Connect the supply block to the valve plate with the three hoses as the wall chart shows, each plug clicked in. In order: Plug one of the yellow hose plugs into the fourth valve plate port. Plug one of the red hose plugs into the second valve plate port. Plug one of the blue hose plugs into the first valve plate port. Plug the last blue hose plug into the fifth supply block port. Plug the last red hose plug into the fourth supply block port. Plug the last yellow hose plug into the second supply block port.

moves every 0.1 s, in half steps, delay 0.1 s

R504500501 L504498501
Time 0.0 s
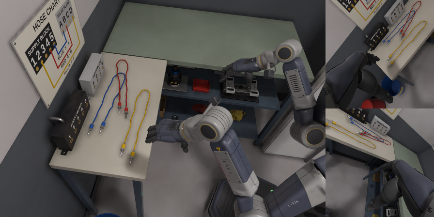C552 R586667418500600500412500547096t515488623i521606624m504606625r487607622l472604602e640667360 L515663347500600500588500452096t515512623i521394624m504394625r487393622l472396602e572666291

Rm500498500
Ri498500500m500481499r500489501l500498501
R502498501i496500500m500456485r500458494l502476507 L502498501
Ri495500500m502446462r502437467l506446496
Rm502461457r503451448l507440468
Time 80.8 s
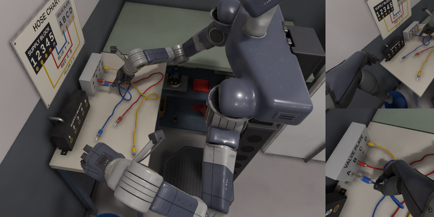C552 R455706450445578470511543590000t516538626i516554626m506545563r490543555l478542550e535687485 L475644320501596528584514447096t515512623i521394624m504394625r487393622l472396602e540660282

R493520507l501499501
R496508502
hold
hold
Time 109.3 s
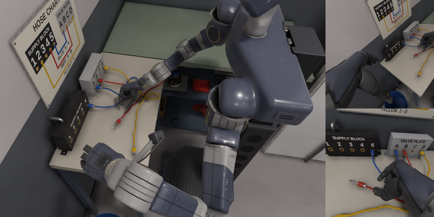C552 R470708420475587457414500550009t515530624i515564626m506544575r490540566l479539559e544684495 L475644320501596528584514447096t515512623i521394624m504394625r487393622l472396602e540660282

hold
R497512490502502501500
R491524479
R489528475
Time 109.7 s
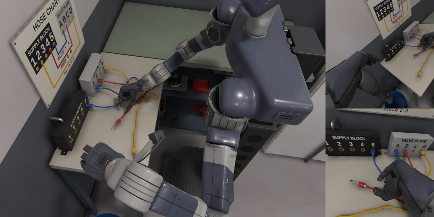C552 R468711418474587457414500551009t515530624i515564626m506544575r490540566l479539559e543686492 L475644320501596527584514447096t515512623i521394624m504394625r487393622l472396602e540660282

R488530476500502500500
R493530483e492506484
R497526490e497502493
R500524497e502504497
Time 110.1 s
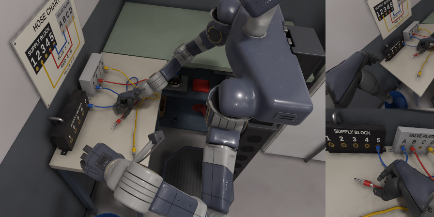C552 R466718413474587458415500552009t515530624i515564626m506544575r490540566l479539559e541687489 L475644320502596528584514447096t515512623i521394624m504394625r487393622l472396602e540660282

R501524498
R502518501
R502512501
hold
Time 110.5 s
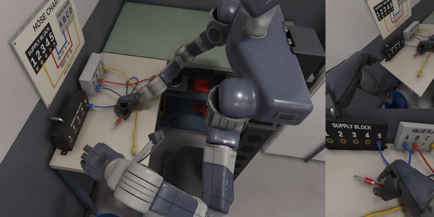C552 R466721413474587458414500552009t515530624i515564626m506544575r490540566l479539559e543688488 L475644320501596528584514447096t515512623i521394624m504394625r487393622l472396602e540660282

R502506501
Rt499500500
hold
Rt499503500i501495500
Rt499504500
Rt499505500i500494500
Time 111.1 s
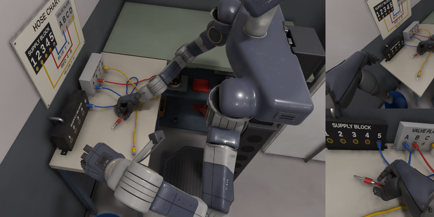C552 R466722413474587457414500552007t516531624i516561626m506544575r490540566l479539559e543688488 L475644320501596528584514447096t515512623i521394624m504394625r487393622l472396602e540660282

Rt499505500i500495500
Rt499505500i501494500
Rt499506500i501494500
Rt498506499i501494499
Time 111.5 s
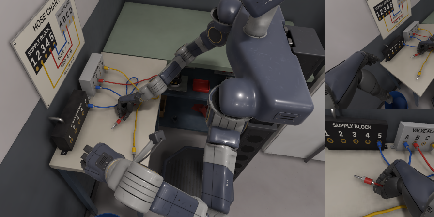C552 R466722413474587457414500552000t517535625i516555626m506544575r490540566l479539559e543688488 L475644320501596528584514447096t515512623i521394624m504394625r487393622l472396602e540660282

Rt498507499i501493498
Rt498508499
Rt499511497i501490497m500500499
Rt501526489i505474489m500500497r500500498l500500498
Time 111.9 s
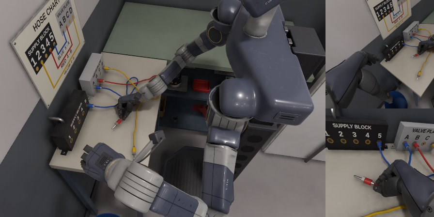C552 R466721413474587457414500552000t517537626i516554626m506544575r490540566l479539559e543688488 L475644320501596528584514447096t515512623i521394624m504394625r487393622l472396602e540660282

Rt503539479i508461477r500500497
Rt504544476i509459474m500500497r500500497l501500497
Rm500500497r500500497
Rm500500497r500500497l501500498
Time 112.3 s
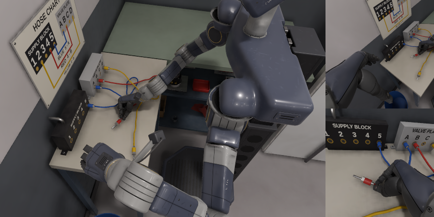C552 R466721413474587457414500552000t517536626i517551626m506544571r490540563l479539557e543688488 L475644320501596528584514447096t515512623i521394624m504394625r487393622l472396602e540660282

R500502503m500500497r500500497l500500498
R500496503m500500497r500500497l500500498
R500480503m500500497l500500498
R502464501t503541478i508462476m500500497r500501497l500501498
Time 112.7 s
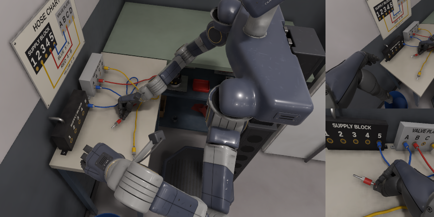C552 R466721413474587458415500552000t517536626i517552626m506544567r490540559l479540554e542688488 L475644320502596528584514447096t515512623i521394624m504394625r487393622l472396602e540660282

R504458501t502534484i506469483m500500497l500501498e483490503
R503464502t501526489i505476489m500500497r500501497l500501498e485488504
R502480501t501524491i504478491m500501498e492494501
R502494501r499501499l500501499
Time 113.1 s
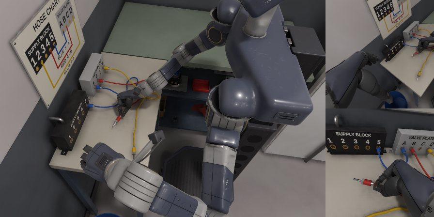C552 R466713413474587458415500552000t517536626i516552626m506544563r490541556l479541551e539686488 L475644320501596528584514447096t515512623i521394624m504394625r487393622l472396602e540660282

Rr499502500
Rt500526490i504478490
hold
hold
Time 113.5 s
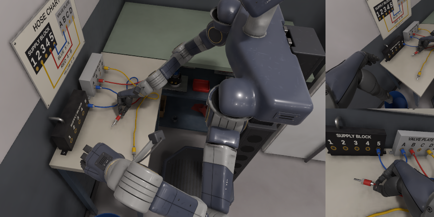C552 R466713413474587458414500552000t517536626i517553626m506545562r490543556l478542551e539686488 L475644320502596528584514447096t515512623i521394624m504394625r487393622l472396602e540660282

hold
hold
hold
hold
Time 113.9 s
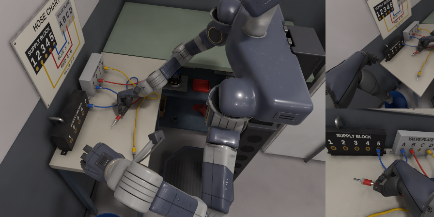C552 R466713413474587458414500552000t517536626i517553626m506545562r490543556l478542551e539686488 L475644320501596528584514447096t515512623i521394624m504394625r487393622l472396602e540660282

R497478500497510498500
R493458500493520493500
R490454497491526489500
R487458498491528489500e452488468
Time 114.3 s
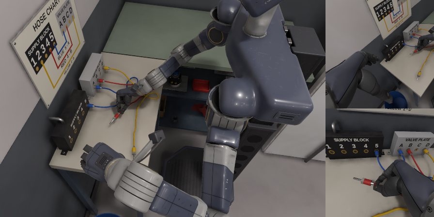C552 R465707413473586457420505560000t517536626i517553626m506545562r490543556l478542551e534686483 L475644320501596527584514447096t515512623i521394624m504394625r487393622l472396602e540660282

R488468499490530490500t501527489i505474488e458488469
R488480499487530491500t501531487i505471486e468494469
R488492499487530491500t502535484i506467482e477496471
R488498499487530491500t502534485i506469484
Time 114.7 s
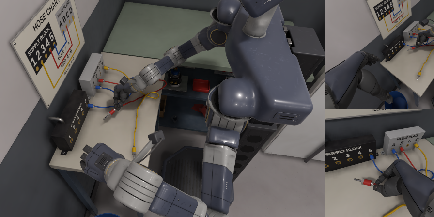C552 R461701412470585456437517576000t516536626i517552626m506545562r490543556l478542551e526685477 L475644320501596528584514447096t515512623i521394624m504394625r487393622l472396602e540660282

R488498499487530491500t501526490i504477489r500501499
R488500499486530492500t501525491i504477490
R487500501487530493500
R487500501487530493500
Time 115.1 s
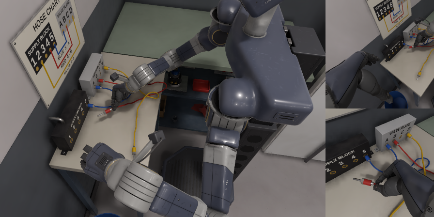C552 R458702411466583455458529586000t516536626i517553626m506545562r490544556l478542551e523684470 L475644320501596528584514447096t515512623i521394624m504394625r487393622l472396602e540660282

R488498499485528497500
R490498500485530497500
R490500500485530497500e487494483
R490502497485530497500
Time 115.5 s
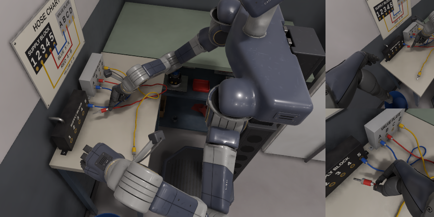C552 R454701411458579455480540589000t516536626i516553626m506545562r490544556l478542551e521684466 L475644320501596528584514447096t515512623i521394624m504394625r487393622l472396602e540660282

R488508499484530498500
R488514499483528500500
R488518499484528498500
R488522499486526499500
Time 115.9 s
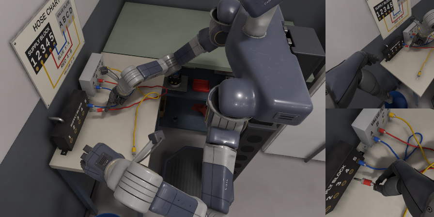C552 R451704410449574456500551586000t516536626i516553626m506545562r490544556l478542551e521685462 L475644320501596528584514447096t515512623i521394624m504394625r487393622l472396602e540660282

R487524501489520502500
R486524502494512501500
R488522503497506500500
R492516501
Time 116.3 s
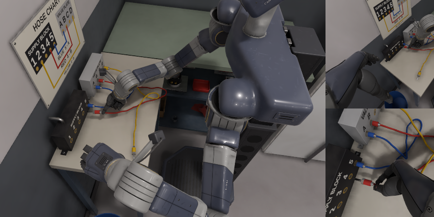C552 R447709410444571458511557582000t516536626i516553626m506545562r490544555l478542551e522686460 L475644320501596528584514447096t515512623i521394624m504394625r487393622l472396602e540660282

R499508502
hold
hold
R502498501
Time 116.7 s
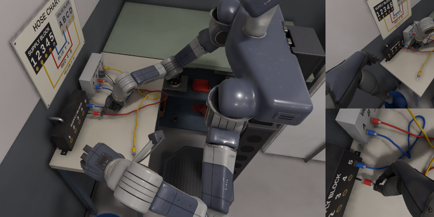C552 R446711410443571458512557581000t516536626i516553626m506545562r490544555l478542551e523686460 L475644320501596528584514447096t515512623i521394624m504394625r487393622l472396602e540660282

hold
hold
hold
hold
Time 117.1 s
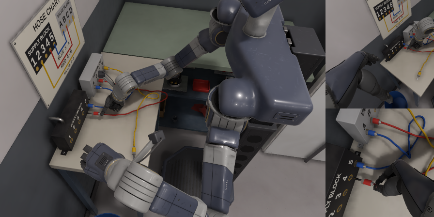C552 R446711410443571458512557581000t516536626i516553626m506545562r490544555l478542551e522686460 L475644320501596528584514447096t515512623i521394624m504394625r487393622l472396602e540660282

hold
hold
R499498502
R492498501
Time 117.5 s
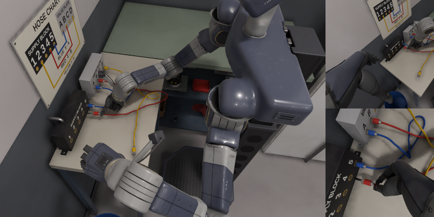C552 R446711410443571458512557581000t516536626i516553626m506545562r490544555l478542551e522686460 L475644320501596528584514447096t515512623i521394624m504394625r487393622l472396602e540660282

R489498502
R489498502499502502500
R487500501499504504500
R486504499501504508500
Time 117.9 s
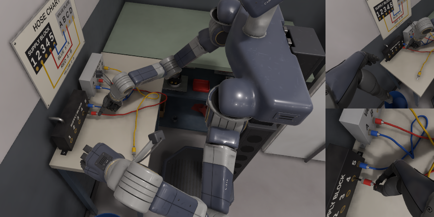C552 R443711410442570459512557581000t516536626i516553626m506545562r490544555l478542551e521685459 L475644320501596528584514447096t515512623i521394624m504394625r487393622l472396602e540660282

R482508497502508514500e496496499
R481512499502508514500
R473506503500506510500t502527489i505475488
R465502504t502531487i506471486
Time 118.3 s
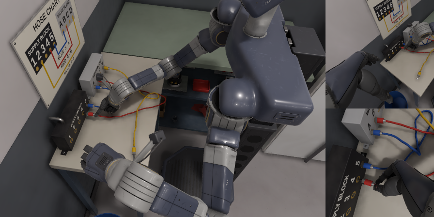C552 R438713410434566463511557582000t516536626i516553626m506545562r490544555l478542551e520684459 L475644320501596528584514447096t515512623i521394624m504394625r487393622l472396602e540660282

R464500506t503535484i507467483
R463498510t504538481i508464479
R466496510t503533485i506469484m500500501r500499501
Rt503528489i505474488m500500502r500499502l500500501
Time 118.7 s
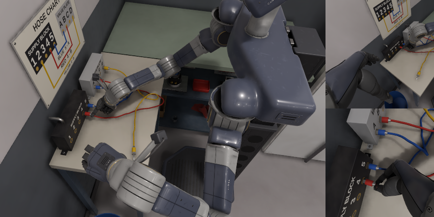C552 R435714410435566463511557581000t515537626i516553626m506545563r490543556l478542551e518682458 L475644320501596528584514447096t515512623i521394624m504394625r487393622l472396602e540660282

Rt502523492i504478491m500499503r500499502l501499502
Rt501517495i503484494m500499503r500499503l501499503
Rt501513496i502488496m500499504r500499503l501499503
R484500505m500500504r500499503l500499503
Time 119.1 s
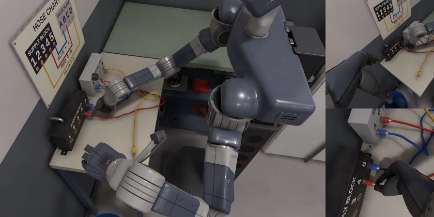C552 R435713410435566463511557581000t513537626i517553626m506544567r490542559l479540554e518682458 L475644320501596528584514447096t515512623i521394624m504394625r487393622l472396602e540660282

R499498504m500500503r500499503
R515498503m500500502l500500502
R513500502
Rt503514496i502486495
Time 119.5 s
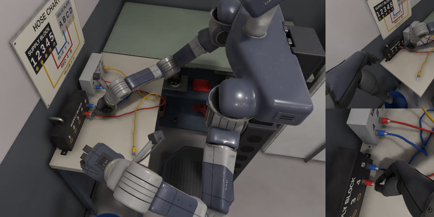C552 R435713410434565463511557581000t513537625i516553626m506544570r490541562l478540556e519684458 L474644320502596528584514447096t515512623i521394624m504394625r487393622l472396602e540660282

Rt504515496i503485495
Rt504516495i503484494
Rl501500499
Rt502511496i500489496l501500500
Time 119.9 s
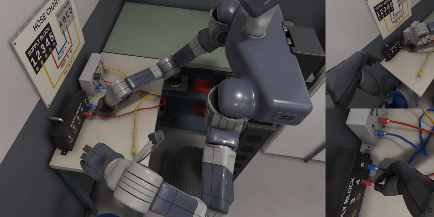C552 R436713410434565463511557581000t514538625i518554627m506544570r490541562l479540556e520684458 L475644320501596528584514447096t515512623i521394624m504394625r487393622l472396602e540660282

Rt501500498i498500498m500500503r500500502l500500502
Rt502493499i498510499m500500504r500499503
Rt502492499r500500502
Rt500493500i499509500r500500502l500500501
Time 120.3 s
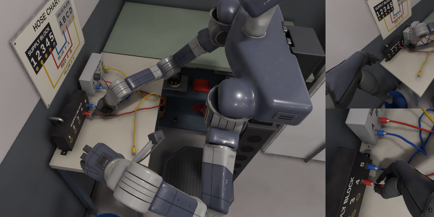C552 R436713410434565463511557581005t515532624i516561625m506544574r490540565l478540558e520684458 L475644320501596528584514447096t515512623i521394624m504394625r487393622l472396602e540660282

Rt500497500i500503500
hold
R502498501l501499501
R504492501
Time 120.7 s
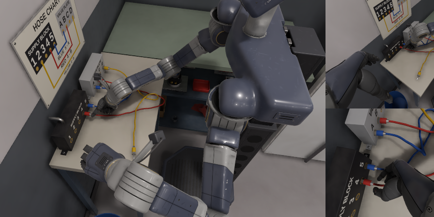C552 R436713410434565463511557581010t515529624i516564625m506544574r490540566l478540559e520684458 L475644320502596528584514447096t515512623i521394624m504394625r487393622l472396602e540660282

R507484500i499500500
R513468499
R518452499502498501500
R524450495503490500500e488488506
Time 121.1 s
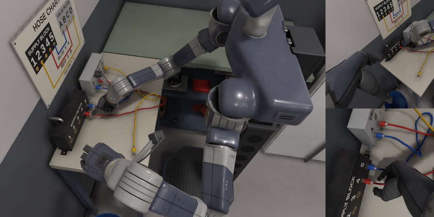C552 R439706410434565463510557582010t515529624i515564625m506544574r490540566l479539560e519683458 L475644320502596528584514447096t515512623i521394624m504394625r487393622l472396602e540660282

R525458493506484499500
R526476492508476499500
R528490488511468498500
R528498488511466498500
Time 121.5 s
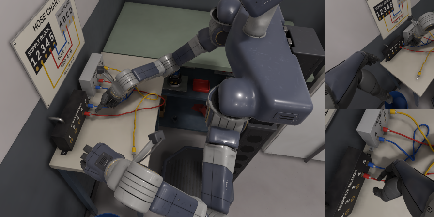C552 R444701407442569456496551586010t515529624i515564625m506544574r490540566l479539560e519683461 L475644320502596528584514447096t515512623i521394624m504394625r487393622l472396602e540660282

R528500486511466498500
R528498486512466501500
R528498486513466502500e503500520
R527498487513466502500
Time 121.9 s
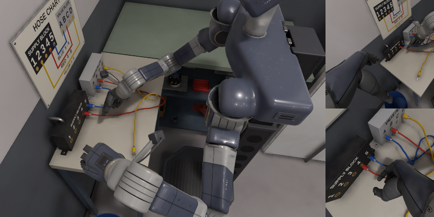C552 R451701403455573449473543586010t515529624i515564625m506544574r490540566l479539560e520684464 L475644320501596528584514447096t515512623i521394624m504394625r487393622l472396602e540660282

R527498487510464503500
R528500486510464503500
R528498486510466503500
R528498486510466503500
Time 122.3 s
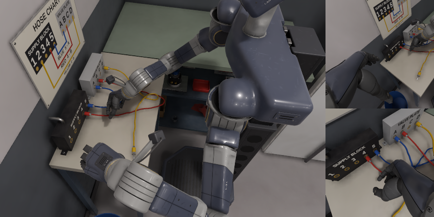C552 R457701400468577445449535579009t515529624i515564625m506544574r490540566l479539560e522684468 L475644320501596528584514447096t515512623i521394624m504394625r487393622l472396602e540660282

R528498486512466504500e500496517
R526498484511466505500e500494520
R528498486510466507500e506498519
R528498486509466509500e509502519
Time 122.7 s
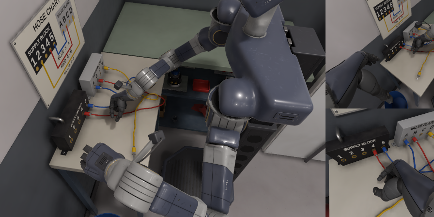C552 R463701396479581445429526565009t515529624i515564625m506544574r490540566l479539560e523684471 L475644320502596528584514447096t515512623i521394624m504394625r487393622l472396602e540660282

R528498486507466507500e509502519
R528498486507466507500e509500519
R528498486509466509500e507498517
R529500484507464510500e506498519
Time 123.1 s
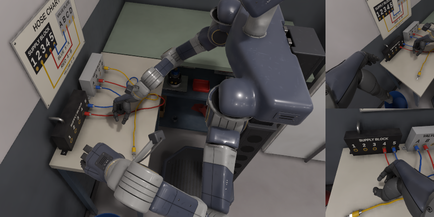C552 R469701392489584446413517545009t515529624i515564625m506544574r490540566l479539560e525684475 L475644320501596528584514447096t515512623i521394624m504394625r487393622l472396602e540660282

R529500484506464509500
R528502486506466509500
R528504486505466511500
R529508487505466511500e511496523
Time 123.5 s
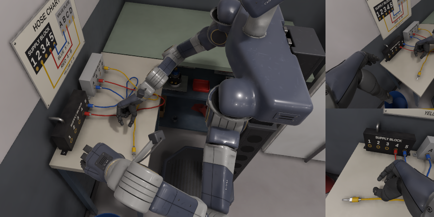C552 R475702388497586448403509521009t515529624i515564625m506544574r490540566l479539560e527684480 L475644320502596528584514447096t515512623i521394624m504394625r487393622l472396602e540660282

R529510487502466511500e510494524
R525516486502470511500e511496523
R520522490501476508500
R514524495502484504500
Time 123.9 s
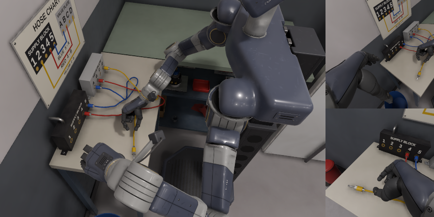C552 R481705385502587450400501498009t515529624i515564625m506544574r490540566l479539560e529683484 L475644320501596528584514447096t515512623i521394624m504394625r487393622l472396602e540660282

R508522499500492503500
R506512499
hold
hold
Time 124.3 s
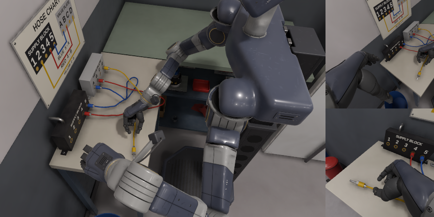C552 R482709385502587450400499494009t515529624i515564625m506544574r490540566l479539560e531684485 L475644320501596528584514447096t515512623i521394624m504394625r487393622l472396602e540660282

R503512490t500503500i500497500
R504524478501500498500t500507498i501493498m500500498r500500498l500500498
R503528475t499500500i500500501m500499500r499500500l499500500
R502528477498500499500t500498501i500503501m500500501r500500501l500500501
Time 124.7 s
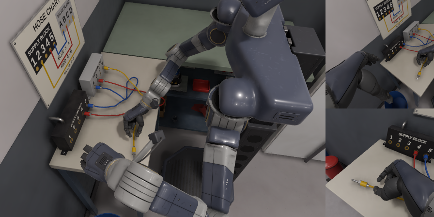C552 R482713381503587451400500494003t515534623i516560625m506544573r490540565l479539559e531685481 L475644320501596528584514447096t515512623i521394624m504394625r487393622l472396602e540660282

R503528482r500500501l500500501
R504526491e502504494
R502524497
R501522498
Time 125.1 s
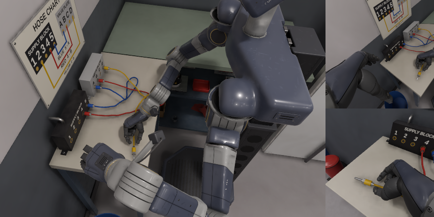C552 R482719378504587450400501494008t515530625i516564626m506544574r490540566l478539560e531687479 L475644320501596528584514447096t515512623i521394624m504394625r487393622l472396602e540660282

R503518500
R502512501
R502506501
hold
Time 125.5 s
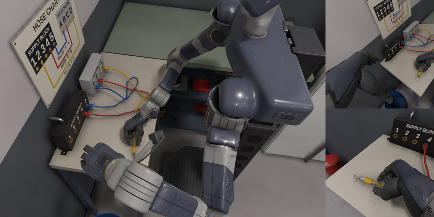C552 R482722377503586450400501494008t516530625i516563626m506544574r490540566l478539560e533687479 L475644320501596528584514447096t515512623i521394624m504394625r487393622l472396602e540660282

Rt499500499i499500499
hold
Rt499506500i500495500
Rt499504500i500497500
Rt499504500i501496500
R503506502t499505500i501495500
